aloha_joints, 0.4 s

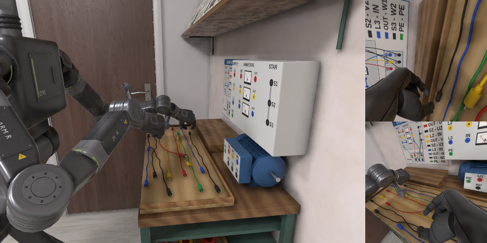R joints 38 31 -55 120 43 -53 72, 384 58 153, -19 72 -67, 97 25 0, 14, tips 15 27 125, 15 67 125, 6 44 74, -10 40 66, -21 39 60. L joints 26 28 -20 90 -7 -67 -5, 572 382 53, 17 66 -74, -98 22 -3, 6, tips 15 -32 124, 15 -63 125, 6 -44 75, -10 -40 66, -21 -39 60. Torso joints 368. Base. Camera 415 -754 418, 11 96 -28, 99 -11 -1
[0.445, 0.486, -0.352, 1.571, -0.119, -1.161, -0.086, 0.07, 0.015, -0.032, 0.124, 0.015, -0.063, 0.125, 0.006, -0.044, 0.075, -0.010, -0.040, 0.066, -0.021, -0.039, 0.060, 0.667, 0.545, -0.966, 2.092, 0.750, -0.928, 1.250, 0.14, 0.015, 0.027, 0.125, 0.015, 0.067, 0.125, 0.006, 0.044, 0.074, -0.010, 0.040, 0.066, -0.021, 0.039, 0.060, 0.368, 0.000, 0.000, 0.000]

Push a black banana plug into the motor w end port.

[0.431, 0.628, -0.408, 1.595, 0.190, -0.999, -0.355, 0.03, 0.015, -0.035, 0.123, 0.015, -0.061, 0.125, 0.006, -0.044, 0.074, -0.010, -0.040, 0.065, -0.021, -0.039, 0.059, 0.666, 0.545, -0.966, 2.091, 0.750, -0.927, 1.249, 0.14, 0.015, 0.026, 0.125, 0.015, 0.067, 0.125, 0.007, 0.044, 0.075, -0.010, 0.040, 0.067, -0.021, 0.039, 0.059, 0.368, 0.000, 0.000, 0.000]
